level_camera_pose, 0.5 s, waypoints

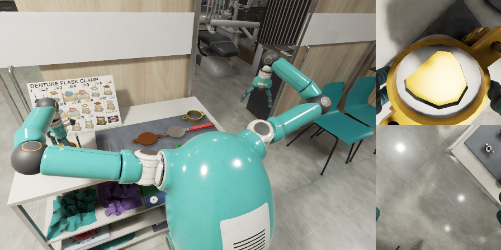R 404 548 943, 0 100 0, -95 0 32, 126, tips 0 -75 146, 12 74 147, -12 74 147. L -509 712 683, 0 100 0, 81 0 -59, 97, tips 0 59 146, 12 -55 147, -12 -55 147. Base. Camera 810, 5 61 79, 100 -8 0
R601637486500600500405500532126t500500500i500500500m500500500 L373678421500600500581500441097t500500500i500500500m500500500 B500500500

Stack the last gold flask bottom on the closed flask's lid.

L373680421500600500581500441088t500500503i500499503m500500503
